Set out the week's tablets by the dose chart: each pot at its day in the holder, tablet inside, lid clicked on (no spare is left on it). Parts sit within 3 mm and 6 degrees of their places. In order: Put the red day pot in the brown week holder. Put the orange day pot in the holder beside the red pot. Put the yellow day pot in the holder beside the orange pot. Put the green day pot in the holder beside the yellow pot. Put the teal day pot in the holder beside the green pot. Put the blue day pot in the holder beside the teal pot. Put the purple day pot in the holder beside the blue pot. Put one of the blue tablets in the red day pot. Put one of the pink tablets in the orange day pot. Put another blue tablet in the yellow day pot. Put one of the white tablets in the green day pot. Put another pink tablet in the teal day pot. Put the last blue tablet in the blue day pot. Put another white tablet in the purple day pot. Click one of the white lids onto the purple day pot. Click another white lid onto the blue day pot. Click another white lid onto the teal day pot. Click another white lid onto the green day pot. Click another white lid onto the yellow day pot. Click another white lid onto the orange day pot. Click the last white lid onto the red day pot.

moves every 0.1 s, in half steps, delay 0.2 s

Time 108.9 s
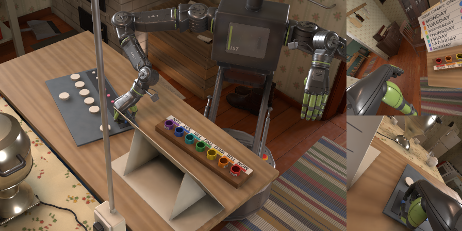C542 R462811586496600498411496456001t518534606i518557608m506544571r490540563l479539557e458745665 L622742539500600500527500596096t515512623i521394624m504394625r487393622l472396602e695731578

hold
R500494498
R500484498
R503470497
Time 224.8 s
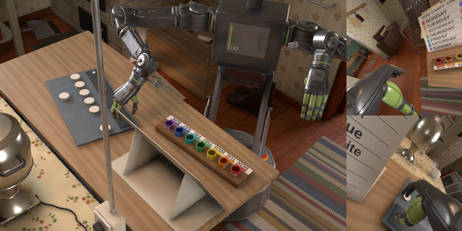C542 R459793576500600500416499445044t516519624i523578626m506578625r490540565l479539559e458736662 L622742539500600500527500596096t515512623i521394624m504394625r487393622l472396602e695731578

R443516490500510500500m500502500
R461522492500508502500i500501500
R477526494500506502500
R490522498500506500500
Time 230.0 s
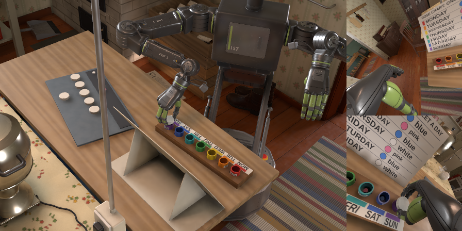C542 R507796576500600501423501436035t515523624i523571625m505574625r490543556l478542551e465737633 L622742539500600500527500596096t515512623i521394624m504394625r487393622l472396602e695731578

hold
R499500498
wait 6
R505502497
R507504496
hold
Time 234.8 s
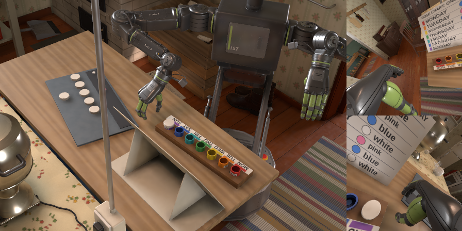C542 R483794584501600501419501442052t515514625i523580626m506580625r490540566l479539560e458736658 L621742539500600500527500596096t515512623i521394624m504394625r487393622l472396602e695731578

R399500532500510500500
R399500532500508500500
R399500534502508500500
R399500534502510500500
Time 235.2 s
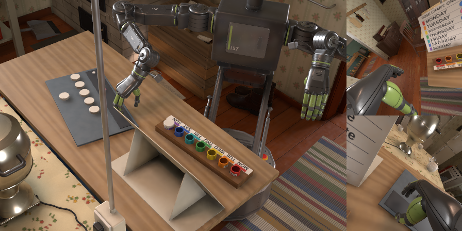C542 R460794592501600501415501447052t515514625i523580626m506580625r490540566l479539560e458736676 L622742539500600500527500596096t515512623i521394624m504394625r487393622l472396602e695731578

R401500531500510502500
R413504527500508502500
R424506524500506500500
R442512518500504500500
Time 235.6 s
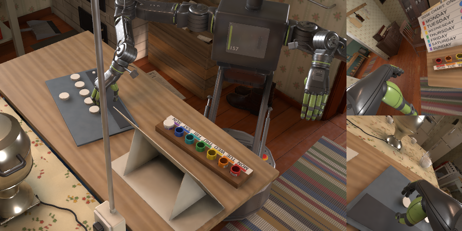C542 R439795600501600501412501453052t515514625i523580626m506580625r490540566l479539560e460736686 L622742539500600500527500596096t515512623i521394624m504394625r487393622l472396602e695731578

R462520511
R482524506500502502500
R494520500
hold
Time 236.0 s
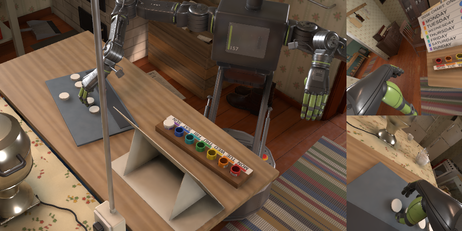C542 R429798603501600501411501455052t515514625i523580626m506580625r490540566l479539560e460736688 L622742539500600500527500596096t515512623i521394624m504394625r487393622l472396602e695731578

R503504497
hold
hold
hold
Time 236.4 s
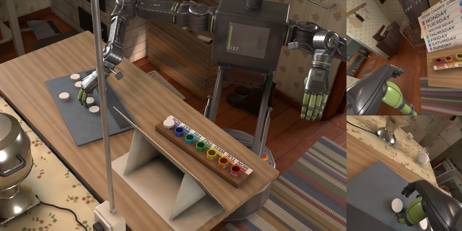C542 R429800603501600501411501455052t515514625i523580626m506580625r490540566l479539560e460736688 L622742539500600500527500596096t515512623i521394624m504394625r487393622l472396602e695731578

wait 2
R501518496
R501534494
R501538494
R501532496
R501520496
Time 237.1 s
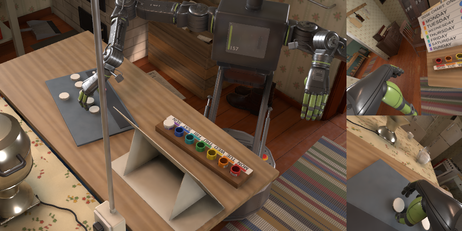C542 R429805602501600501411501455052t515514625i523580626m506580625r490540566l479539560e460737686 L622742539500600500527500596096t515512623i521394624m504394625r487393622l472396602e695731578

R502508499
R502504499
hold
Ri501499500
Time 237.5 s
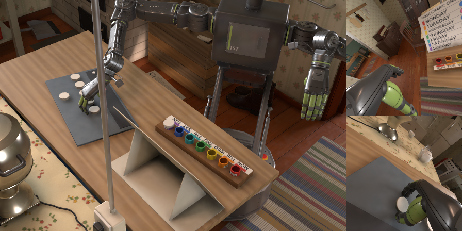C542 R429808602500600501411501455052t515514625i523581626m506580625r490540566l479539560e460737685 L622742539500600500527500596096t515512623i521394624m504394625r487393622l472396602e695731578

hold
Rt500506500i501494500m501494500
R503502497t500501500i500497500m500497500
R503500497t501511499i499494500m500495499r500500499l500501499
Rt502524495i499487498m500489497r500500497l501500497
Rt503536488i498481495m500483494l501500497
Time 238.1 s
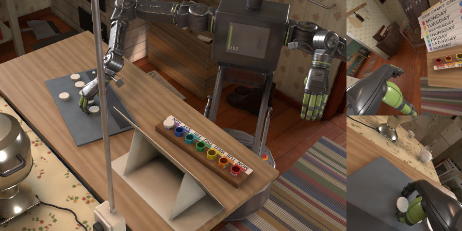C542 R429808602500600500411500455046t515517625i524578626m506576625r490540566l479539560e459737685 L622742539500600500527500596096t515512623i521394624m504394625r487393622l472396602e695731578

Rt503533488i499483496m499481494r500500497l501501497
Rt502531489m499480494r500500497l501501497
R500498498t501523493i499488498m500484496
R500490498r500500497l500500498
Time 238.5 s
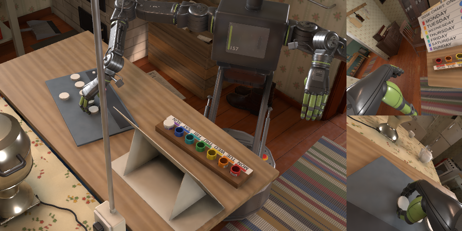C542 R429808602501600501411501455034t516525624i524572625m506575625r490540562l479540556e459737685 L622742539500600500527500596096t515512623i521394624m504394625r487393622l472396602e695731578

R502480499l500500498
R505468497r500501497l500500498
R512458495500498500500
R531452485500494500500l500501498
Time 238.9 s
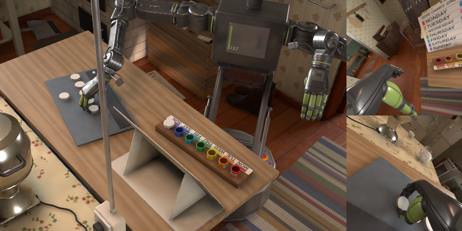C542 R429805602501600501411501455035t516524624i524572625m506574625r490540559l479540553e460736686 L622742539500600500527500596096t515512623i521394624m504394625r487393622l472396602e695731578

R551456476500492500500
R575470465502490500500r499501499
R593484458502490500500
R602496456500490500500t501526491r500501499l500501500
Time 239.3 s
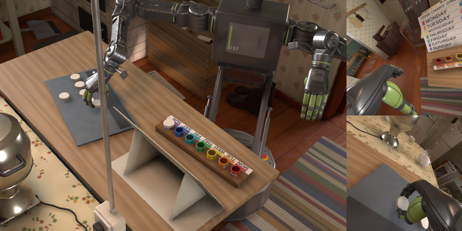C542 R437796599500600500413500451035t516524624i524572625m506574625r490541557l478541551e459736685 L622742539500600500527500596096t515512623i521394624m504394625r487393622l472396602e695731578

R602500456500490498500t502530490i498486497m499482494r500501499
R602500456500490498500t502533488i498485496m499480493
R602500456500490500500t503534486i497484495m499479492
R602500456500490500500e496500435
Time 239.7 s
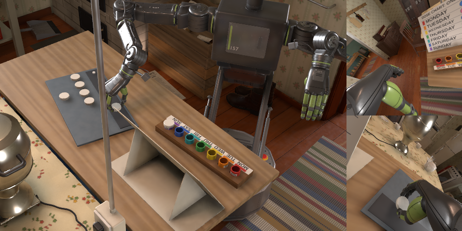C542 R459794590500600501417501445034t516524624i524571625m506574625r490542556l478542551e458738673 L622742539500600500527500596096t515512623i521394624m504394625r487393622l472396602e695731578

R602500456500488500500t503534487i498484496
R602500456500488500500
R601502458500490498500
R601502458500490498500
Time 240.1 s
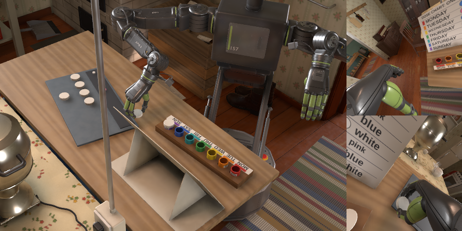C542 R481794580500600500422500438034t516524624i524571625m505574625r490543556l478542551e458739655 L622742539500600500527500596096t515512623i521394624m504394625r487393622l472396602e695731578

R600500457500490500500
R590500461500490500500e530500421
R579502466500492500500t502531488i498486496m501481493
R561502472500494500500t501528491i498488497m501483494r500501499l500500499
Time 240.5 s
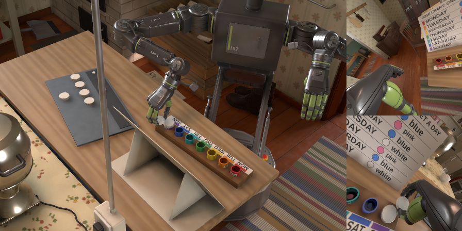C542 R503794572500600500426500432034t516524624i524571625m505574625r490543556l478542551e464740634 L622742539500600500527500596096t515512623i521394624m504394625r487393622l472396602e695731578

R547504479t500524493i498490498m500485495
R533508486
R519510490
R510506494
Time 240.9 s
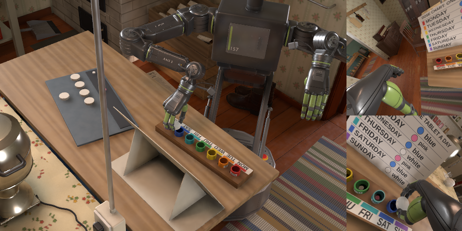C542 R515795567500600500429500430034t515523624i524571625m506574625r490543555l478542550e470742624 L622742539500600500527500596096t515512623i521394624m504394625r487393622l472396602e695731577

hold
hold
hold
hold
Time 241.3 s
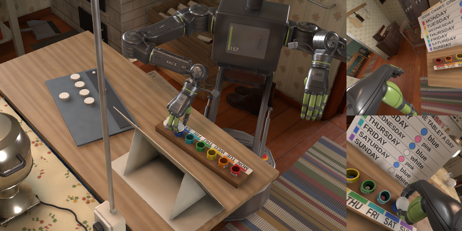C542 R517796566500600500429500430035t515523624i523571625m506574625r490543555l478542550e471742623 L622742539500600500527500596096t515512623i521394624m504394625r487393622l472396602e695731577

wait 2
R503502497
R507504498
R507506498
R503506497
R501508496t502525493l501500501
R500508498
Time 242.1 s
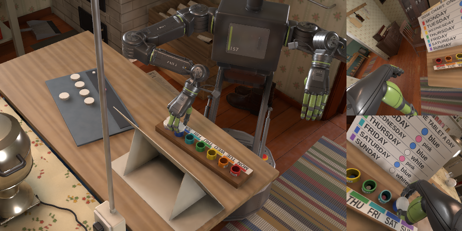C542 R518797566500600500429501430035t515523624i523571625m506574625r490543555l478542550e471743622 L622742539500600500527500596096t515512623i521394624m504394625r487393622l472396602e695731578

R502508499
R502508499
R503510497
R501510496
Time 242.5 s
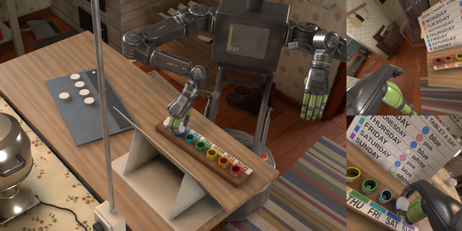C542 R518798566500600500429500430035t515523624i523571625m506574625r490543555l478542551e471744623 L622742539500600500527500596096t515512623i521394624m504394625r487393622l472396602e695731578

R500510498
R500512498
R500512498
R500514498t503527492m500484495
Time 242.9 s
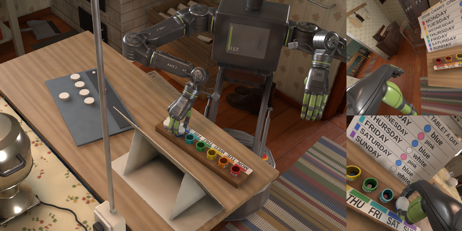C542 R518800566500600500429500430035t515523624i523571625m506574625r490543555l478542551e471745623 L622742539500600500527500596096t515512623i521394624m504394625r487393622l472396602e695731578

R500518498t503531489i499488497m500483494
R500518498t504534487i498486496m500481493
R500516498t504536486i498485496
Rm500481493
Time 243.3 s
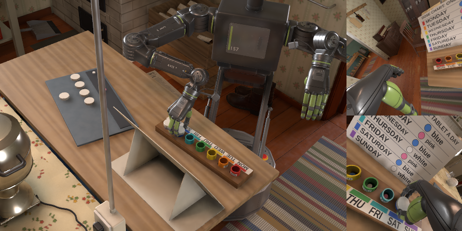C542 R518801566500600499429500430034t515523624i524570625m506573624r490543555l478542551e471745623 L622742539500600499527501596096t515512623i521394624m504394625r487393622l472396602e695731577

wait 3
R500510500t502522494i499491498m500488497
R500506500t500504500i500498500m500498500
R500504498t500498500i500502500m500501500
Rt500497500i500504500m500504500
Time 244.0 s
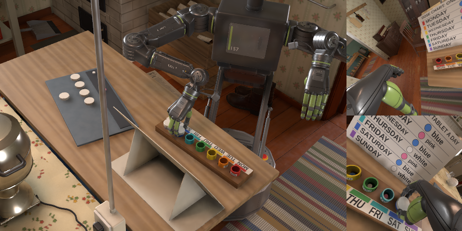C542 R518801566500600500429500430035t515522624i523571625m505573625r490543555l478542551e471745623 L622742539500600500527500596096t515512623i521394624m504394625r487393622l472396602e695731577

R502504499t500491499i500508500m500508500r500499501l500499501
Ri500508500m500509500r500499502
Rt500494500i500505500m501503500r500498506l501498505
R502498499t500499500m501499500r500499504l500499504
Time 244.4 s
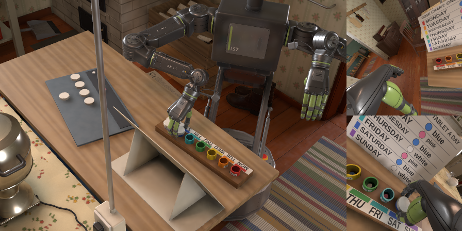C542 R518801566500600500429500430051t515514624i523578625m506581625r490543557l478541552e471745623 L622742539500600500527500596096t515512623i521394624m504394625r487393622l472396602e695731577

R500490498t500501501m500497501r500498506
R500480498r500499505l500499504
R494474500l501499504
R484470506500502500500r500500502e486476521
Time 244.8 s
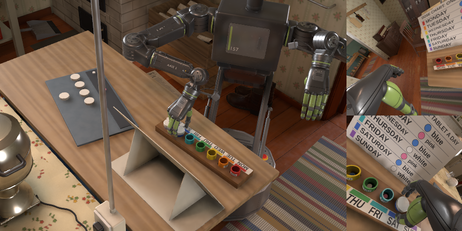C542 R518799566500600500429501430052t515513624i523580625m506580625r490540564l478540556e471744623 L622742539500600500527500596096t515512623i521394624m504394625r487393622l472396602e695731578

R462478519500504500500r500500501
R439490530500506500500
R422500540502508500500
R410500545502508500500
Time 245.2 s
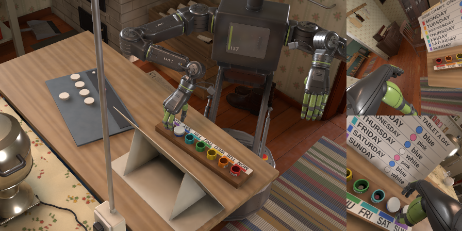C542 R509794570500600500427500432051t515514625i523580625m506580625r490540566l479539559e466741631 L622742539500600500527500596096t515512623i521394624m504394625r487393622l472396602e695731578

R405500548500510500500
R405500548500510500500
R405500548502510500500
R405502548502510500500
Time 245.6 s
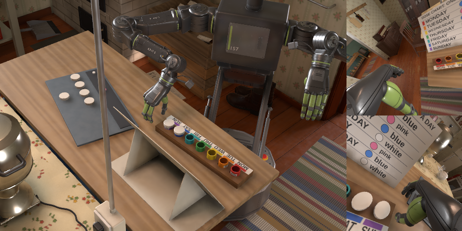C542 R489794581501600500422501437051t515514625i523580625m506580625r490540566l479539559e459740654 L622742539500600500527500596096t515512623i521394624m504394625r487393622l472396602e695731578

R405502548500510502500
R405500548500508502500
R406500546502508500500
R406500546502510500500
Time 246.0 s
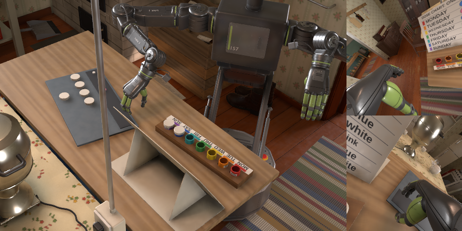C542 R467794592500600500418500442051t515514625i523580625m506580625r490540566l479539559e458738676 L622742539500600500527500596096t515512623i521394624m504394625r487393622l472396602e695731578

R405500548500510500500
R405500548500510500500
R403500548500510502500e520496561 Le495494495
R406500546500510500500e518500552
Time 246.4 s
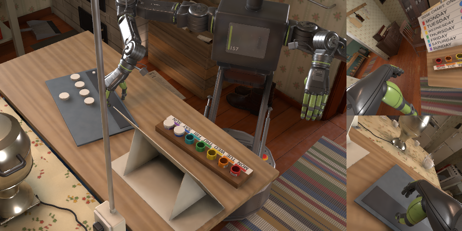C542 R446794603501600501414501449051t515514625i523580625m506580625r490540566l479539559e461735691 L622742539500600500527500596096t515512623i521394624m504394625r487393622l472396602e695731578

R417502543500508500500
R431504536501506502500
R446510526501506502500
R463518517
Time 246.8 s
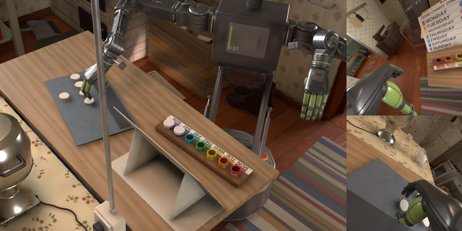C542 R427795613500600501411501454051t515514625i523580625m506580625r490540566l479539559e464735698 L622742539500600500527500596096t515512623i521394624m504394625r487393622l472396602e695731578

R481522510
R493520502
R500512498
hold
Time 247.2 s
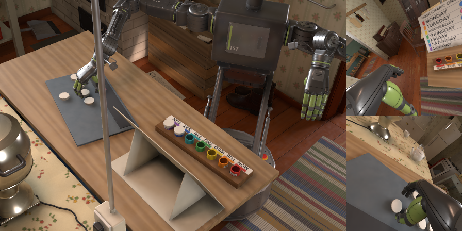C542 R422799616500600501411501455051t515514625i523580625m506580625r490540566l479539559e464734698 L622742539500600500527500596096t515512623i521394624m504394625r487393622l472396602e695731578

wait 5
R503498497
hold
hold
hold
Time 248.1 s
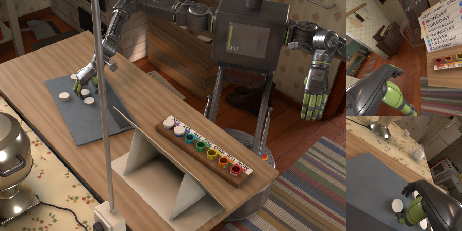C542 R422799616500600501411501455051t515514625i523580625m506580625r490540566l479539559e464734698 L622742539500600500527500596096t515512623i521394624m504394625r487393622l472396602e695731578

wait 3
R500520498
R499538498
R499540498
R500532498
R502520499
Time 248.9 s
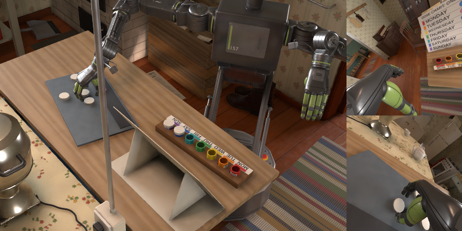C542 R422805616500600501411501455051t515514625i523580625m506580625r490540566l479539559e463735697 L622742539500600500527500596096t515512623i521394624m504394625r487393622l472396602e695731578

R502510499
hold
Rm501500500
Rm501500500
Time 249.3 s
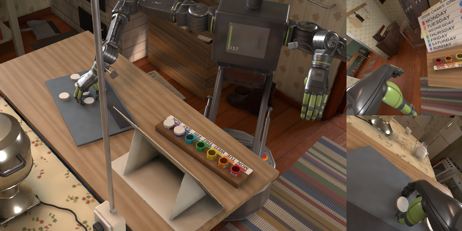C542 R422808616500600501411500455051t515514625i523580625m506580625r490540566l479539559e463735696 L622742539500600500527500596096t515512623i521394624m504394625r487393622l472396602e695731578

hold
Rt500506500i500494500m500494500
Rt500506499i500497500m500497499
Rt501521496i499490499m499490498r500500498l500501498
Rt503534490i499483497m499485495r500500497l501500497
Rt503534488i499481496m499482494l501500497
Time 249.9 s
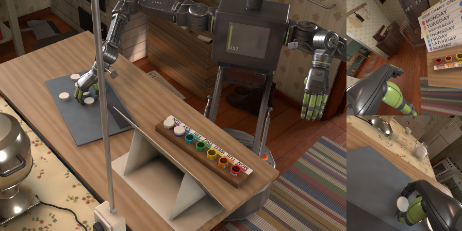C542 R422808616500600501411500455039t515522624i523576625m506575624r490540565l479539559e463735696 L622742539500600500527500596096t515512623i521394624m504394625r487393622l472396602e695731578

Rt503532489i498482496m500479494r500500497l501500498
R503500497t503533488i498482496m500479493r500500497l500500498
Rl500500498
Rt502531489i498486497m500482494r500500497l500500498
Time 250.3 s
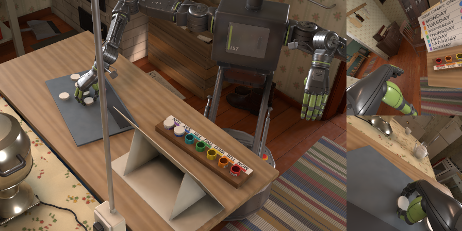C542 R422808616500600501411500455034t516524624i524572625m506574625r490540562l479539555e463735696 L622742539500600500527500596096t515512623i521394624m504394625r487393622l472396602e695731578

Rt501524493i498490498m500486496l500501498
Rt500521495i499492499m500488497r500501497l500501498
R500500498t501522493i499491498m500487496l500501498
R500492498t501524493i499490498m500486496
